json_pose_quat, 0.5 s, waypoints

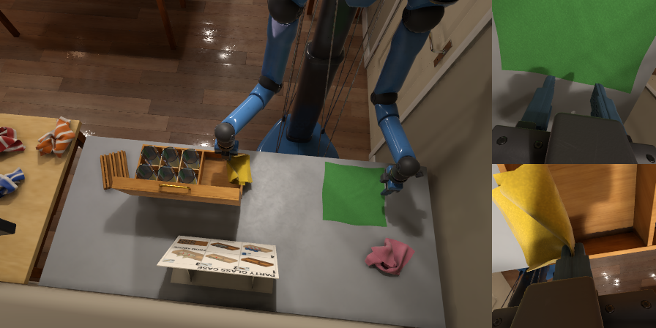R 390 -393 950, -1 0 -100, -1 -100 0, 4. L 461 282 933, 0 0 -100, -100 1 0, 48. Base. Camera 965 -260 2255, -39 -4 -92, -9 100 0
{"right": {"position": [0.390, -0.393, 0.950], "rotation": [0.002, -1.000, 0.003, 0.005], "gripper": 0.004}, "left": {"position": [0.461, 0.282, 0.933], "rotation": [0.002, -0.703, 0.711, 0.000], "gripper": 0.048}, "base": [0.000, 0.000, 0.000]}

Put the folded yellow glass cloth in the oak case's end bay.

{"right": {"position": [0.390, -0.450, 0.901], "rotation": [0.000, -1.000, 0.003, 0.004], "gripper": 0.000}}
